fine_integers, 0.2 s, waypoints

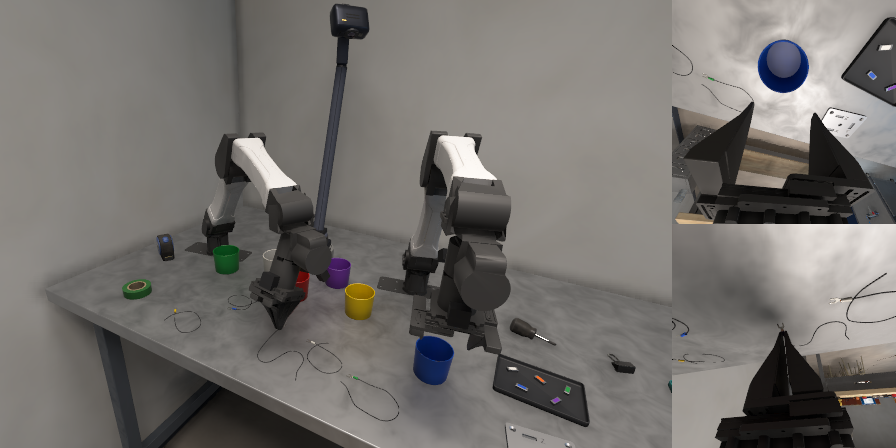R 354 35 30, 38 -15 -91, 29 96 -4, 3. L 393 357 114, 3 -1 -100, 0 100 -1, 75. Camera 919 284 507, -90 -23 -37, -27 96 6
35435,3512,2954,3906,27028,-1413,328,39285,35683,11448,33,31072,-82,7500

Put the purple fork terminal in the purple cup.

34270,4731,6733,3004,27221,-673,0,39296,35661,11447,41,31074,-83,7500
